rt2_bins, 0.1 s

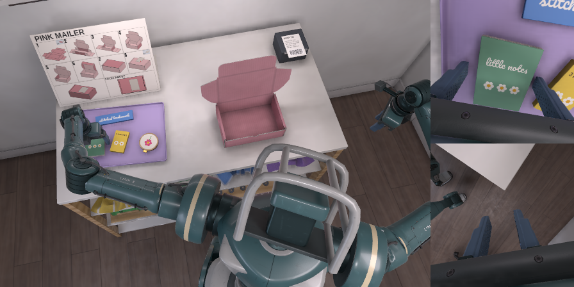R 507 -241 1027, 4 15 -99, 97 -26 0, 35. L 235 726 816, 0 0 -100, 41 -91 0, 96. Base. Camera -143 88 2032, 39 14 -91, 30 -95 -2

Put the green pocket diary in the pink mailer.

0 128 128 128 128 128 128 175 128 128 128 129 129 128 105 128 128 128
